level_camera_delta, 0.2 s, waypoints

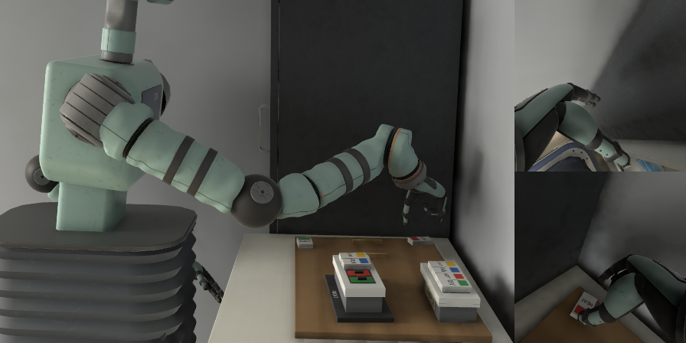R 333 379 1413, -5 93 36, 99 -1 14, 36, tips 12 6 105, 12 72 106, 5 36 62. L -103 628 1660, 59 51 -62, -34 -54 -77, 81, tips 13 10 103, 18 -89 104, 3 -89 105. Base. Camera 1301, 0 20 98, 100 0 0

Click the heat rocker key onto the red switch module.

R500504500500500500499t500500500i500499500m500501500 L500500500500500500500 B500500500
